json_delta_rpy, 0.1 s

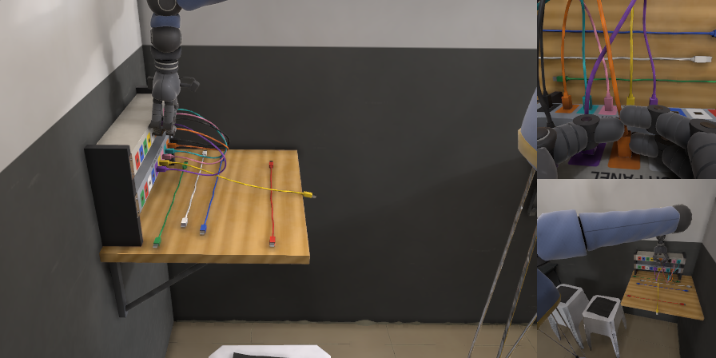R 879 -627 1057, 9 -8 -99, 6 100 -8, 0, tips 0 -14 158, 15 3 159, -15 13 160. Base. Camera 593 595 1557, 0 -88 -47, -100 -1 1

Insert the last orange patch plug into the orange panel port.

{"arm": {"position": {"x": 0.7, "y": 1.0, "z": -0.6}, "rotation": {"roll": -0.1, "pitch": -0.1, "yaw": -1.1}}, "base": {"forward": -0.4, "left": 0.1, "turn_left": 0.0}}
